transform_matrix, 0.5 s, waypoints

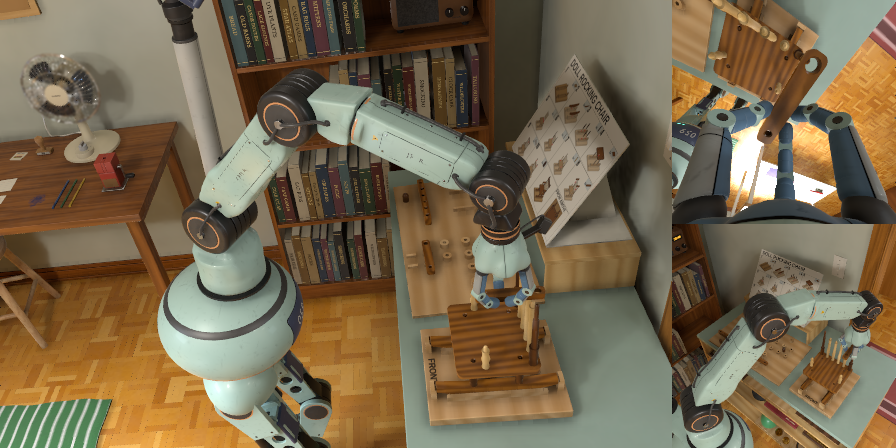R 524 -250 324, 3 4 -100, 0 -100 -4, 20, tips 0 -23 147, 12 10 145, -12 10 144. Base. Camera 379 -1042 1165, -11 77 -63, 99 2 -15
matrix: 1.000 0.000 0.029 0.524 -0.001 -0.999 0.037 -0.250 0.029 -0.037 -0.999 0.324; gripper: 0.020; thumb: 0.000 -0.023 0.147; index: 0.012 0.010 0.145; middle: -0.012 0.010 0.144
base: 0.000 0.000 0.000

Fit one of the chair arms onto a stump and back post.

matrix: 0.999 0.004 0.035 0.524 0.003 -0.999 0.041 -0.250 0.036 -0.041 -0.999 0.316; gripper: 0.005; thumb: 0.000 -0.015 0.144; index: 0.010 0.005 0.143; middle: -0.010 0.006 0.143
